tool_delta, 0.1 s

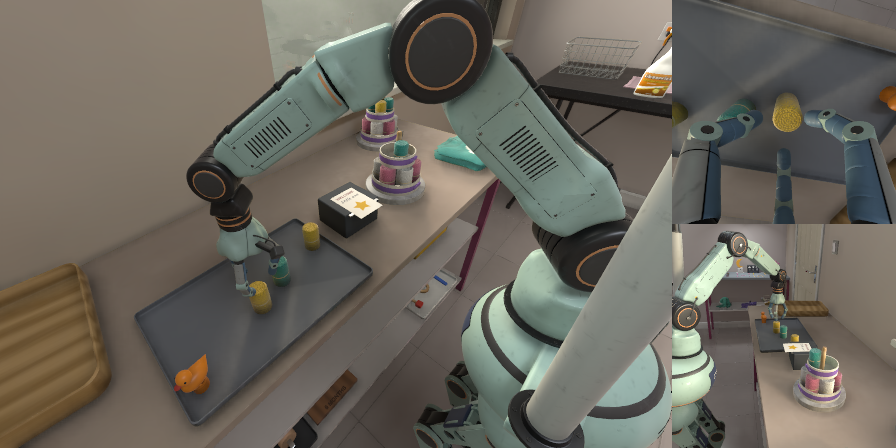R -195 486 422, 1 100 0, -88 1 -47, 55, tips 0 -36 147, 31 17 147, -31 18 147. Base. Camera 595, -3 64 77, 100 5 0

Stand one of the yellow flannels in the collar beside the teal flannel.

R500500503500500500499i500500500m500500500
